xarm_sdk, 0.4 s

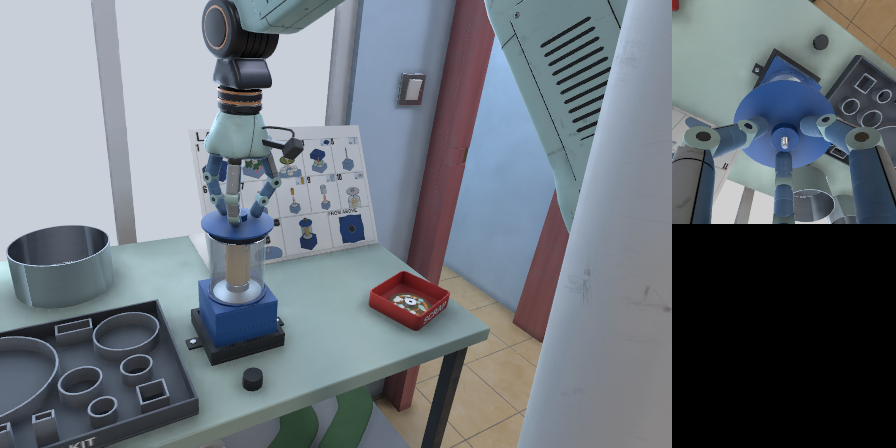R 501 173 227, 0 0 -100, -7 100 0, 36, tips 0 -26 146, 23 13 146, -23 13 147. Camera -107 358 503, 79 -46 -41, -46 -88 10
arm.set_servo_cartesian([500.9, 173.3, 227.4, -179.9, -0.1, -176.1])
arm.set_gripper_position(218)
arm.move_thumb(0.0, -25.9, 146.3)
arm.move_index(22.8, 13.2, 146.2)
arm.move_middle(-23.1, 12.9, 146.7)

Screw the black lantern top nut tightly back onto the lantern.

arm.set_servo_cartesian([499.5, 173.0, 248.2, -179.9, -0.1, -176.1])
arm.set_gripper_position(249)
arm.move_thumb(0.0, -28.9, 146.3)
arm.move_index(24.8, 14.3, 146.2)
arm.move_middle(-25.1, 14.9, 146.7)
